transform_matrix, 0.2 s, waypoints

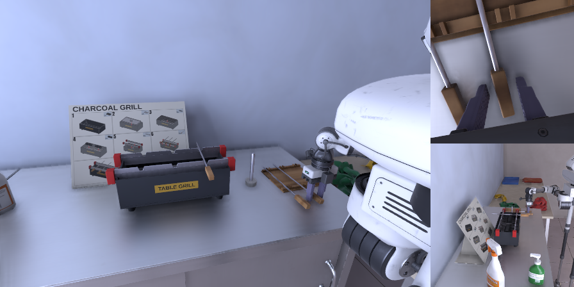R 551 -174 19, 1 0 -100, -4 -100 0, 38. Base. Camera 62 412 479, 87 -34 -36, -36 -93 1
matrix: 0.999 -0.043 0.005 0.551 -0.044 -0.999 0.001 -0.174 0.005 -0.001 -1.000 0.019; gripper: 0.038
base: 0.000 0.000 0.000

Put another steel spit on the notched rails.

matrix: 0.999 -0.044 0.006 0.551 -0.044 -0.999 0.001 -0.174 0.006 -0.001 -1.000 0.019; gripper: 0.000
